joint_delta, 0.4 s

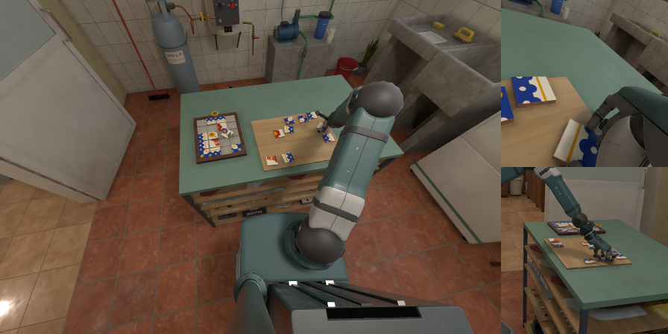R joints 24 49 93 -2 26, 673 -247 12, 20 20 -96, 71 -70 0, 29, tips 16 17 109, 16 78 110, 7 43 67. Torso joints 608. Base. Camera 6 172 723, 50 -1 -87, -2 -100 0

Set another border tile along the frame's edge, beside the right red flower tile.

R496499477542397501t500499500i500500501m500500502 B500500500
